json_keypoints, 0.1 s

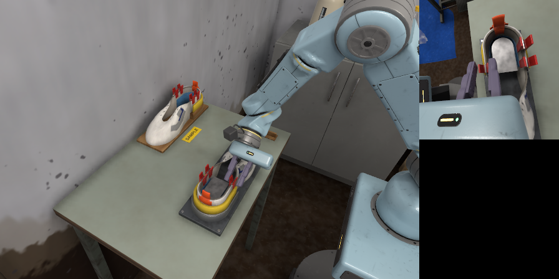R 481 188 99, 0 80 -60, 100 0 0, 22. Camera 325 630 638, 33 -66 -67, -87 -49 5
{"arm": {"points": [481.3, 92.4, 171.5, 460.5, 188.3, 99.3, 502.5, 188.1, 99.2]}}

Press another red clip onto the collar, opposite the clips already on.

{"arm": {"points": [481.1, 92.7, 171.6, 456.1, 188.4, 99.1, 506.6, 188.2, 98.9]}}
